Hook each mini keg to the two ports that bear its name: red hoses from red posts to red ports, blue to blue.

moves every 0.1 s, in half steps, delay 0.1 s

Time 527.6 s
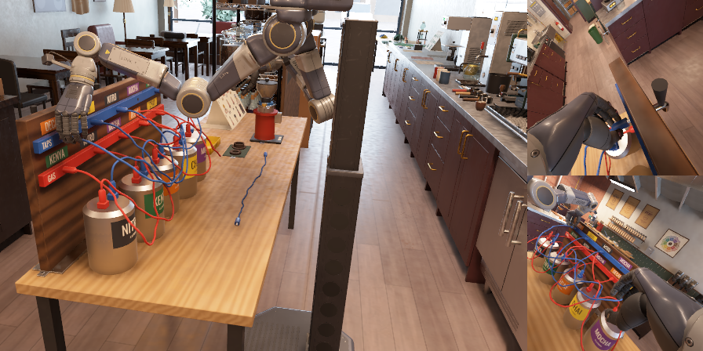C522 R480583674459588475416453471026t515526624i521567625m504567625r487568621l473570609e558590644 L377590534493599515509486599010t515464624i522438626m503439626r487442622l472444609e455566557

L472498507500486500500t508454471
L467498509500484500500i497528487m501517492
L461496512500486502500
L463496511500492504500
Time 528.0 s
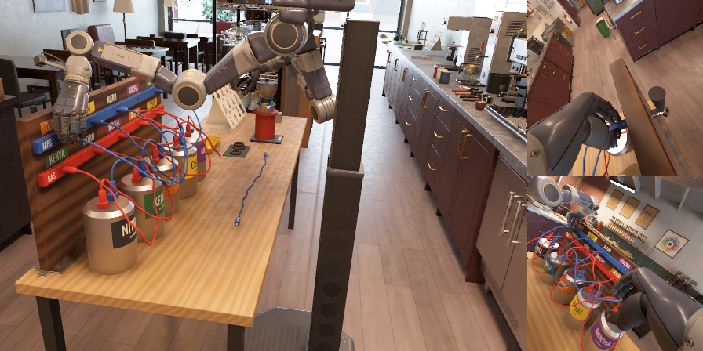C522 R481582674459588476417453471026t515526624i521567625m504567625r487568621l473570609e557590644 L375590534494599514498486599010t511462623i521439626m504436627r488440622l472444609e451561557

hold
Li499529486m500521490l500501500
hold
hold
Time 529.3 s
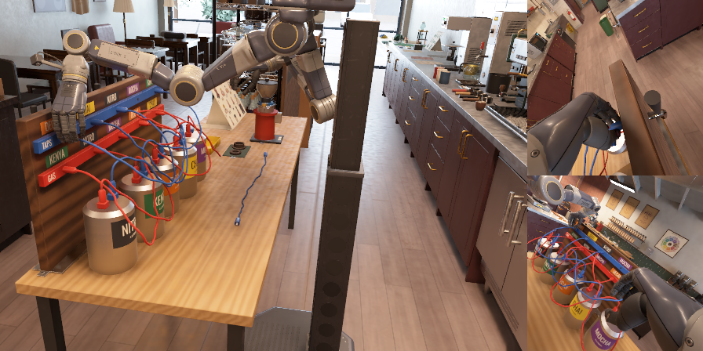C522 R481583674459588476417453471026t515526624i521567625m504567625r487568621l473570609e558590644 L374590534494599514495486599010t510462623i520438626m501437627r487440622l472445609e450558558

L502498500t511456473i499529487m504518492
L504498500t509466483i500522491m504515493r501505497l500497501
L502498502500500500500t505491496i500506497m502504497r500497499l499491501
Lt503509500i499495499m501496498r500493499l500489500
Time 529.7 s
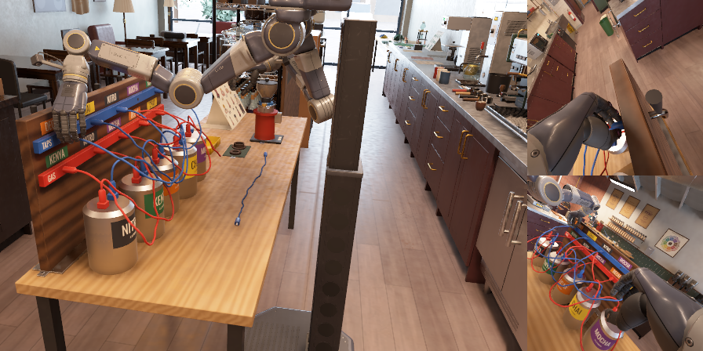C522 R479583674459588476416453471026t515526624i521567625m504567625r487568621l473570609e557590644 L374590534494599514495486599010t512463623i522439626m503437627r488440622l472445609e451560558

Lt503511501i499494499m501495498r500493500l499489500
Lt503512501i499494500r500494500l501493500
Lt501506501i499497501m501497500r500498500
Lt500501500m500500501
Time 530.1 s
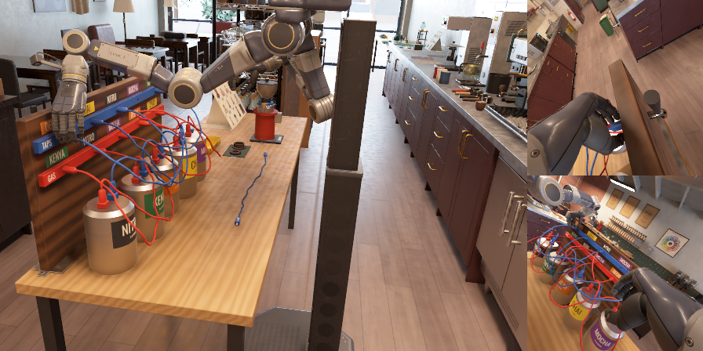C522 R479583674459588476416453471026t515526624i521567625m504567625r487568621l473570609e558590644 L374590535494599514495486599025t515473624i521433625m504433625r488432622l472432610e450560558

L506496497i500501500m500501500
L513474493500502502500
L523448490500506502500
L537438491499514506500
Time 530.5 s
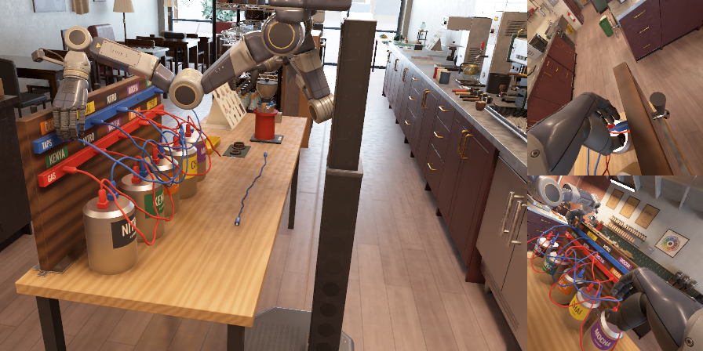C522 R480583674459588475416453471026t515526624i521567625m504567625r487568621l473570609e558590644 L375588534494599514496486599027t515474624i521433625m504433625r488432621l473431610e451561558

L549442489499520510500
L554454493499526512500
L554464493501530514500
L552470493504534520500
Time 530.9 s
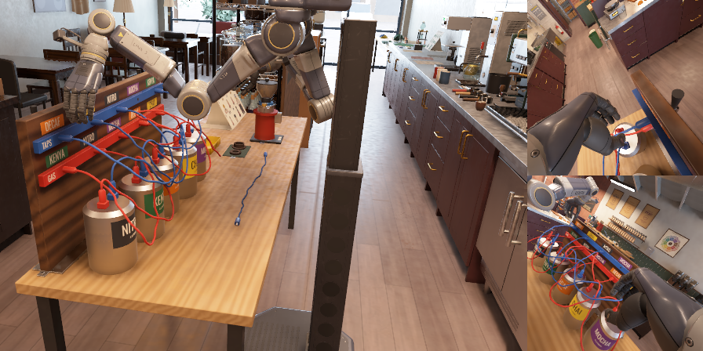C522 R480583674459588475416453471026t515526624i521567625m504567625r487568621l473570609e558590644 L384575532489598514511487599026t515474624i521433625m504433625r488432621l473431610e456568557

L552474493504538526500
L552482493505540530500
L552490495505540532500
L550498497503540534500
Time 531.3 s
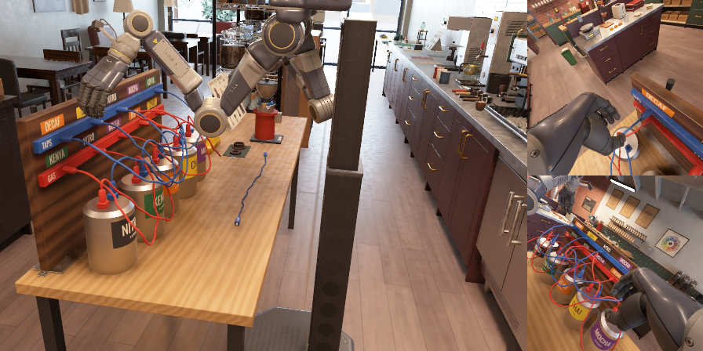C522 R480583674459588475416453471026t515526624i521567625m504567625r487568621l473570609e558590644 L396570531474594524545490589026t515474624i521433625m504433625r488432621l473431610e467579555

L550504499501540536500
L552510501497538538500
L555516503495534539500
L559518505491530537500
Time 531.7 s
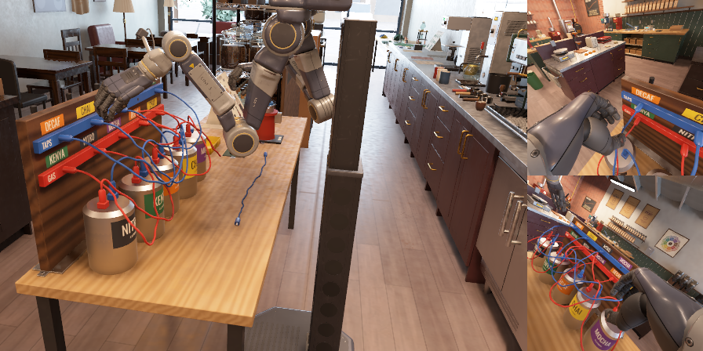C522 R480583674459588475416453471026t515526624i521567625m504567625r487568621l473570609e558590644 L406571531457584533570508571026t515474624i521433625m504433625r488432621l473431610e488591551

L563518508485526535500
L567518510479524530500
L569518510474524524500
L563516508473526516500
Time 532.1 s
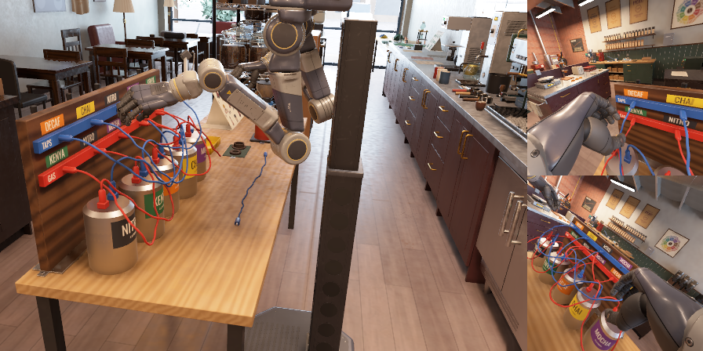C522 R480583674459588476416453471026t515526624i521567625m504567625r487568621l473570609e558590644 L420575533444577532578535552026t515474624i521433625m504433625r488432621l473431610e522595549

L555514509475528510500
L547512508478532504500
L543508506478534502500
L543508508478538502500
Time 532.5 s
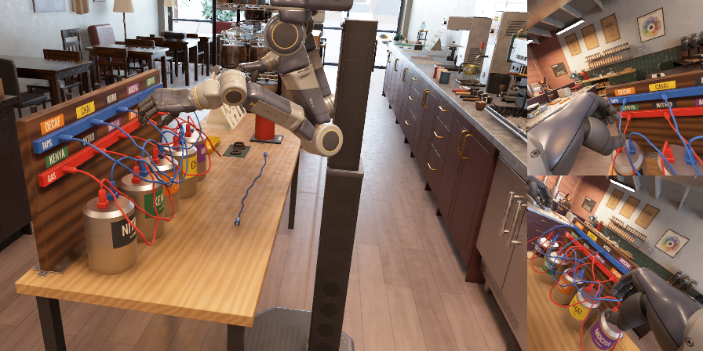C522 R480583674459588475416453471026t515526624i521567625m504567625r487568621l473570609e557590644 L431577535445578530583547530026t515474624i521433625m504433625r488432621l473431610e543590548

L545508508480544500500
L551506509480548500500
L555506511480550502500
L561510510480552502500
